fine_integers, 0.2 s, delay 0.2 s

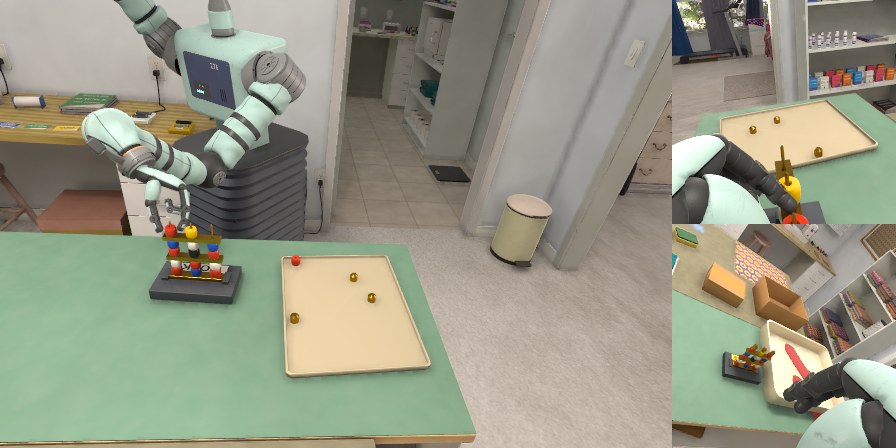R 405 3 474, 0 0 -100, 100 0 0, 81, tips 13 -10 103, 18 89 104, 3 90 105. L 541 392 140, 43 48 -77, 74 -67 0, 12, tips 12 -22 105, 13 -56 106, 6 -37 56. Base. Camera 882 936 536, -73 -44 -53, -56 82 9
40545,336,47388,22214,22213,36,8060,1259,-1033,10330,1784,8897,10428,338,8962,10529,54081,39173,13965,-24818,-11031,-9026,1243,1236,-2165,10505,1283,-5596,10567,578,-3740,5650,0,0,0

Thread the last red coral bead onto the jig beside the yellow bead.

40571,349,47381,22212,22208,30,8060,1258,-1031,10331,1785,8896,10429,337,8961,10529,53683,38764,14489,-24821,-11030,-9024,1557,1245,-1966,10502,1277,-5836,10567,479,-3736,5988,-5,-5,3
